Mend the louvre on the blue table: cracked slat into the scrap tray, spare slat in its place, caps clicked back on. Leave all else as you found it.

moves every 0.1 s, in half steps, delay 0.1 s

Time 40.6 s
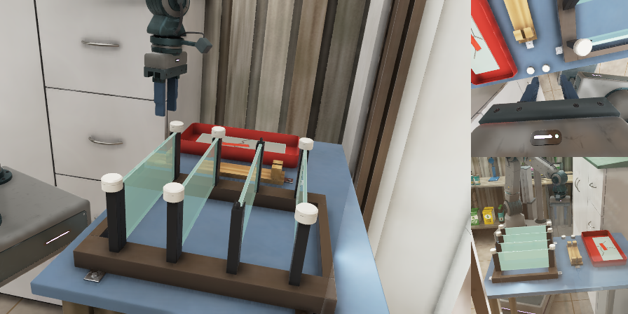C522 R463562448500600500474500403044e403470394

R485600518502488499500
R492576507502494499500
R498548501
R500522500
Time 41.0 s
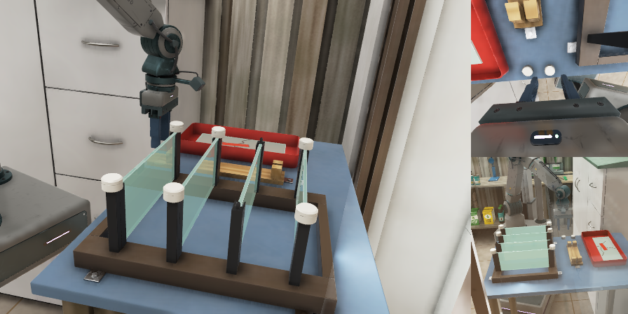C522 R460581453500600500484500401047e411473399

hold
R500500500
hold
R500502500
R499510498
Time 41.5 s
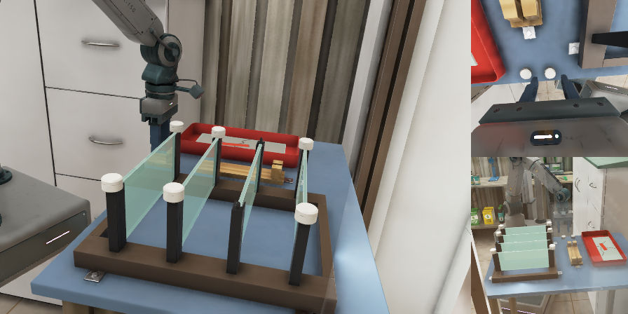C522 R460584453500600500484500401047e412474400

R499520498500500500496
R499536498
R499548498500498500497
R500544500
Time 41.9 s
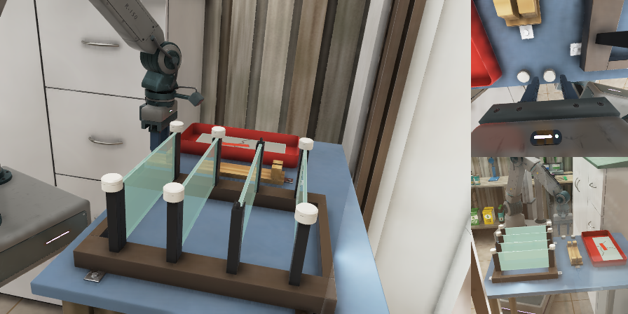C522 R460590453500600500484500401040e415475401

R500530500
R499514498
hold
hold
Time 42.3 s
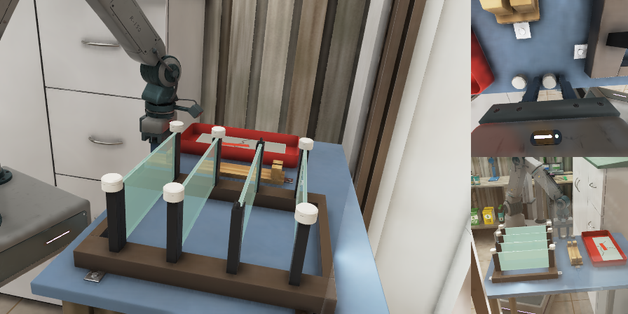C522 R460595453500600501484500401040e418477403

R500498500500500500460
hold
hold
hold
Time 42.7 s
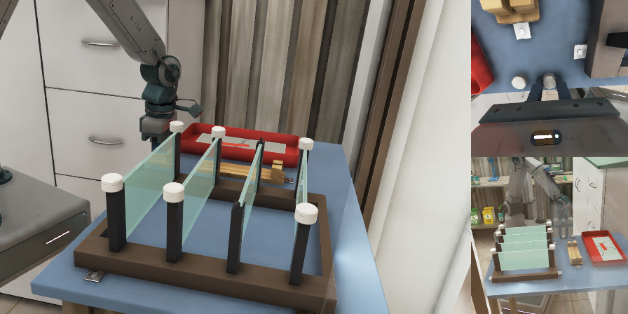C522 R460595453500600500484500401027e418477403

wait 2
R500484500
R500464500
R502432499
R507406496
R513388494
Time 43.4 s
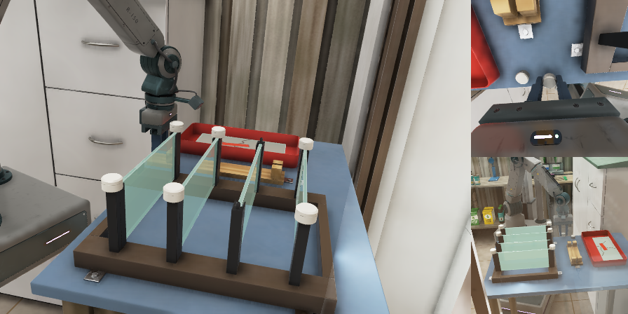C522 R460588453500600500484500401027e414475401

R520384489
R532388483
R545392476
R561406467
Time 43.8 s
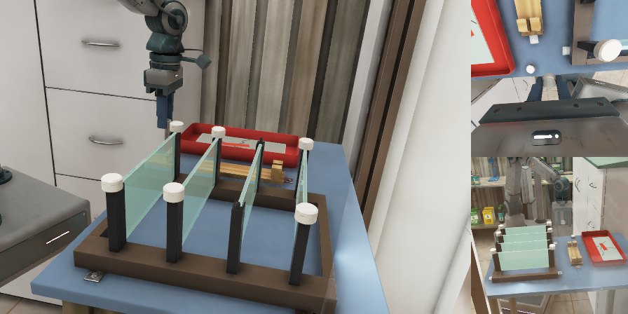C522 R464565450500600501484501401027e405471395

R574420458
R588444449
R599464443
R605486441
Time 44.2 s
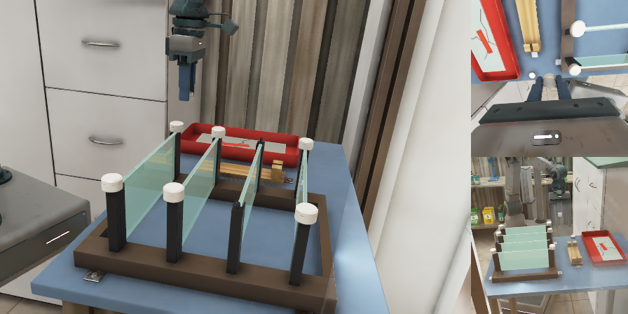C522 R478548442500600501484500401027e408472393

R607500441
R607512441
R602518440
R593532445
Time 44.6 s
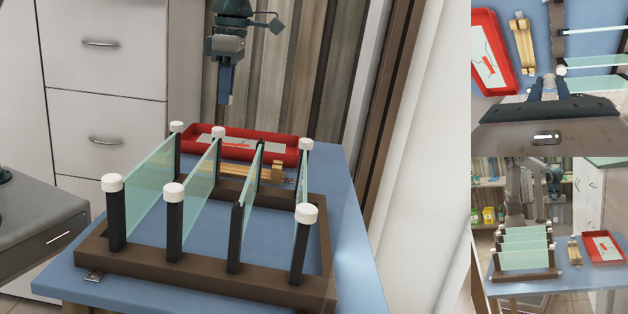C522 R499547431499600500484500401027e422477392

R581544454
R551548470
R523540488
R502522499
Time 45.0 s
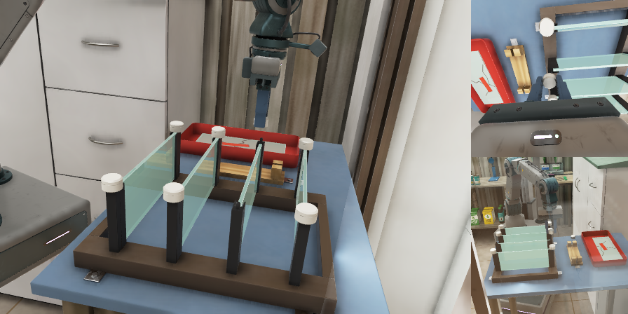C522 R516555421499600500484500401027e435484391

hold
R500500500
hold
R500500500
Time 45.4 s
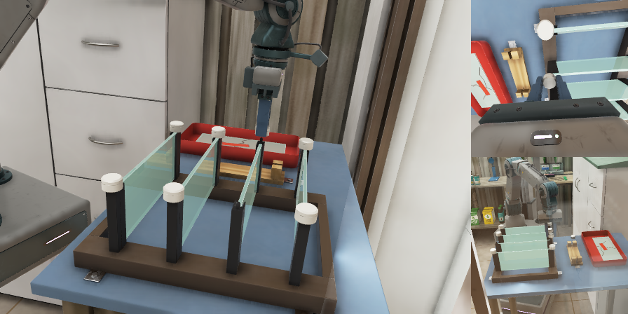C522 R516557421500600500484500401027e435485391

R500506500
R500514500
R500520500
R499522498
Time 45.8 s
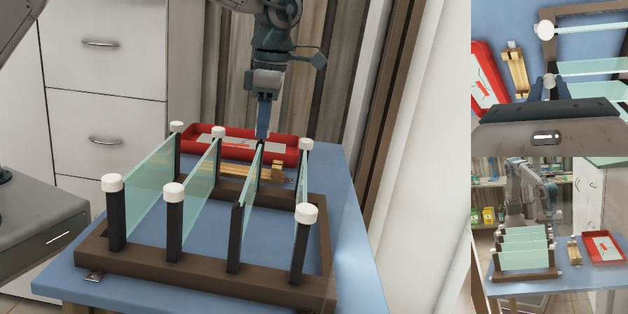C522 R517559421500600500484500401027e436485391

R497522499
R500526500
R500528500
R500534500
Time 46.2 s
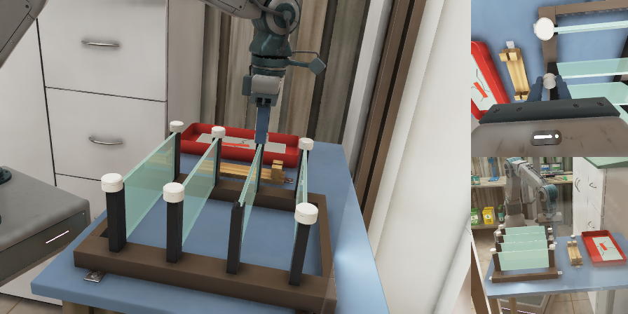C522 R516561421501600501484501401027e436485391

R500536500499502503500
hold
R500534500499500503500
R500532500
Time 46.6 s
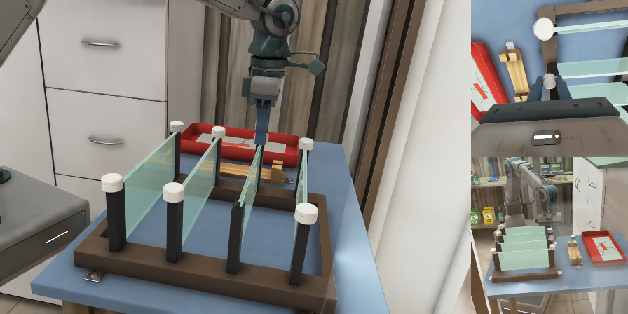C522 R516562421502600500484501401027e436485391

R500530500
R500518500
R500506500
R500500500
R500494500
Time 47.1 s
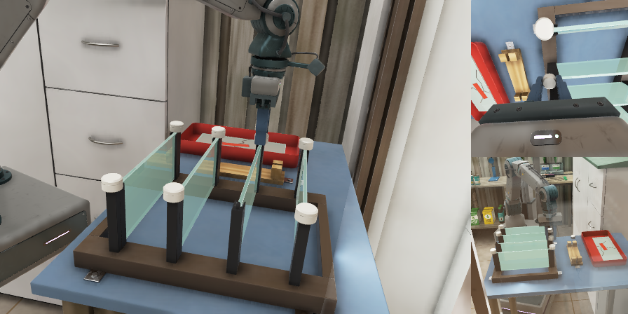C522 R516562421501600500484500401027e436485391

hold
R500492500
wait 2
R500496500500500500504
R500498500500500500519
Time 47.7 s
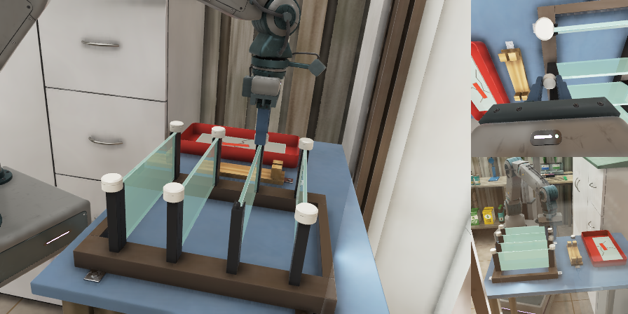C522 R516562421500600500484500401027e436485391

hold
R500500500
R500488500
R498474501
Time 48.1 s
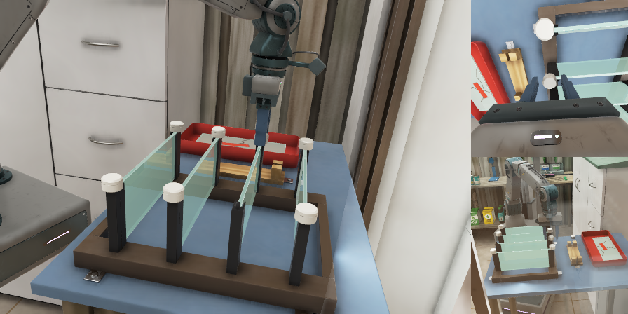C522 R517561421501600500484500401046e436485391

R490456508
R479450520
R455460541
R431480559
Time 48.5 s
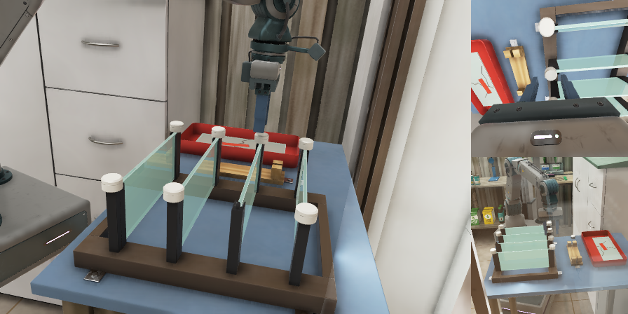C522 R515554423500600500484500401046e433483391

R416498571
R415508573
R417516574
R416520575
